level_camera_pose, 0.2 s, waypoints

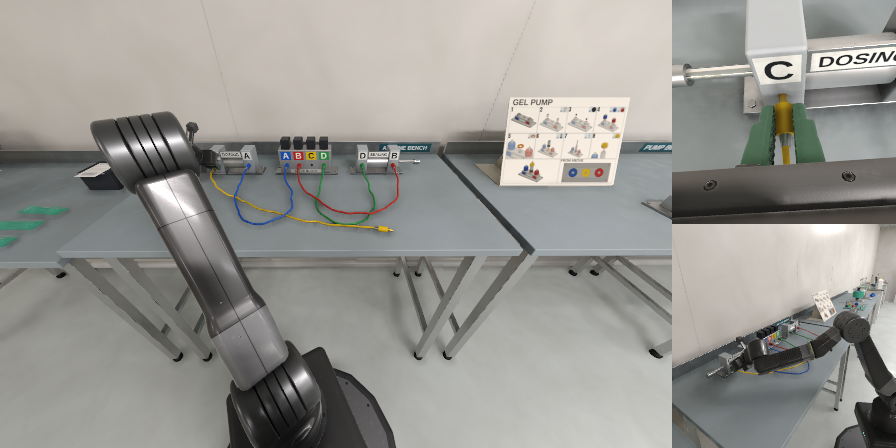R -457 367 791, -1 64 77, 100 0 1, 14. Base. Camera 416, 0 63 77, 100 0 0
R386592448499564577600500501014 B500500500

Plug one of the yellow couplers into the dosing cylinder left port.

R386592451499563577600500501000
